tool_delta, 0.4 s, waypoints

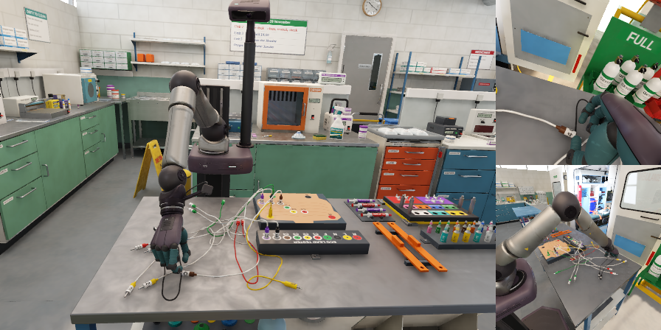R -142 485 644, 27 96 -7, -16 -3 -99, 11, tips 17 28 106, 18 66 108, 7 44 74, -10 40 66, -22 39 59. Base. Camera 506, 1 30 95, 100 -5 0

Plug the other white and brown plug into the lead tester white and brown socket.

R506500530501500498501t500500500i500501500m500500500r500500500l501500500 B500500500
